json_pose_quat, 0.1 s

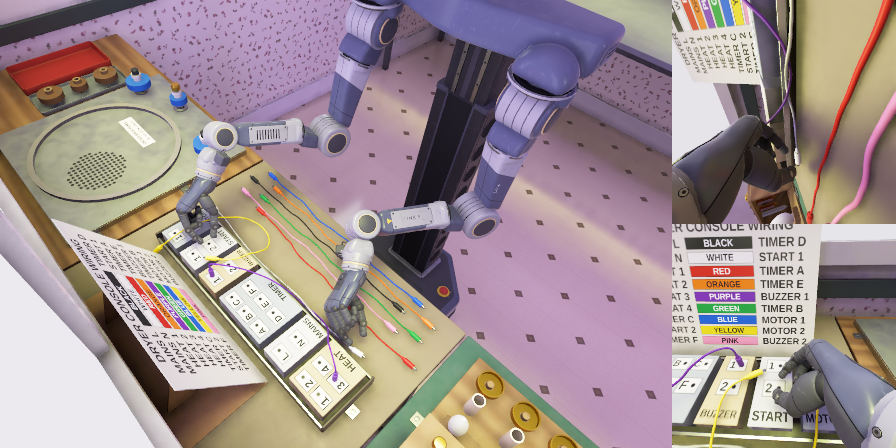R 624 -190 70, 12 57 -81, 96 -27 -4, 8, tips 15 30 124, 17 63 126, 7 44 72, -10 41 62, -21 39 56. L 527 215 32, 17 80 -57, -98 19 -3, 11, tips 15 -29 125, 15 -65 126, 7 -44 75, -10 -40 66, -21 -39 59. Base. Camera 883 437 920, -47 -41 -78, -71 70 7
{"right": {"position": [0.624, -0.190, 0.070], "rotation": [0.203, -0.761, -0.570, -0.233], "gripper": 0.008, "thumb": [0.015, 0.030, 0.124], "index": [0.017, 0.063, 0.126], "middle": [0.007, 0.044, 0.072], "ring": [-0.010, 0.041, 0.062], "little": [-0.021, 0.039, 0.056]}, "left": {"position": [0.527, 0.215, 0.032], "rotation": [0.364, -0.572, 0.678, 0.283], "gripper": 0.011, "thumb": [0.015, -0.029, 0.125], "index": [0.015, -0.065, 0.126], "middle": [0.007, -0.044, 0.075], "ring": [-0.010, -0.040, 0.066], "little": [-0.021, -0.039, 0.059]}, "base": [0.000, 0.000, 0.000]}

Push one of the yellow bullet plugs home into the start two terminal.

{"right": {"position": [0.624, -0.190, 0.077], "gripper": 0.011, "thumb": [0.015, 0.028, 0.124], "index": [0.016, 0.064, 0.126], "middle": [0.006, 0.044, 0.074], "ring": [-0.010, 0.042, 0.064], "little": [-0.022, 0.040, 0.058]}, "left": {"thumb": [0.014, -0.028, 0.124], "little": [-0.021, -0.040, 0.059]}}
